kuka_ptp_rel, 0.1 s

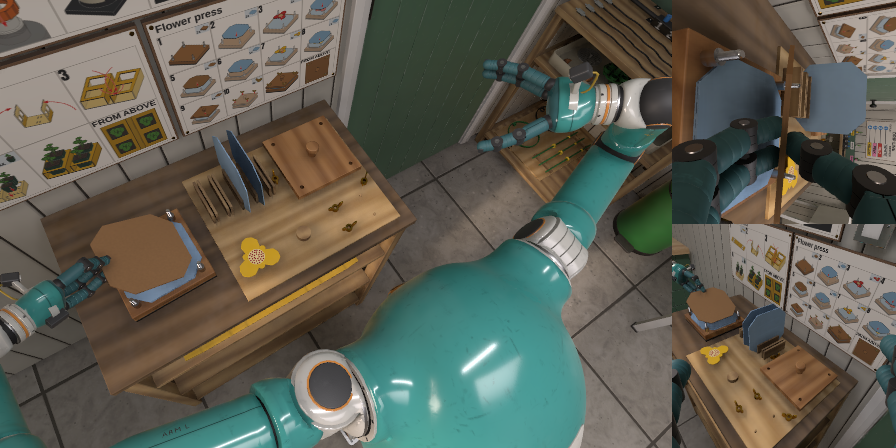R joints 48 86 63 137 -61 81 -68, 317 -217 390, 66 67 -34, 74 -65 15, 126, tips 0 -75 146, 12 74 147, -12 74 147. L joints 116 110 -114 78 3 71 -117, 505 449 120, 40 -82 -40, 2 -43 90, 0, tips 0 7 145, 12 -7 146, -12 -8 146. Torso joints 350. Base. Camera 83 292 892, 32 -31 -89, -54 -84 10

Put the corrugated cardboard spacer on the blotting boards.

L: PTP_REL {A1 -0.92, A2 -0.48, A3 -0.58, A4 0.30, A5 1.80, A6 -0.43, A7 -0.85}
